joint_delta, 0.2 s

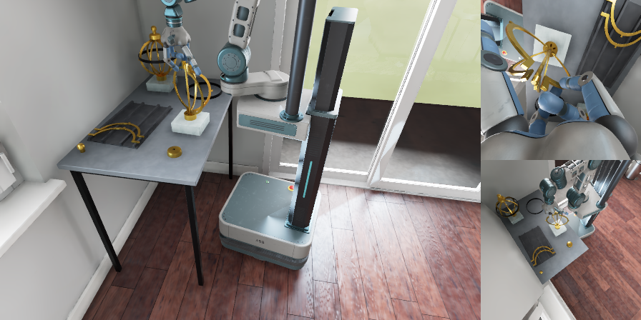R joints -35 26 -21 129 1 70 32, 425 129 1020, 3 0 -100, 92 -40 3, 84, tips 0 -126 136, 10 0 155, 0 -23 99, -9 0 155. Torso joints 568. Base. Camera -201 1130 1457, 26 -74 -62, -94 -34 2

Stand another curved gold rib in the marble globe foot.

R498500505515500481502500t500500500i488500493m500500500r511500494 B500500500
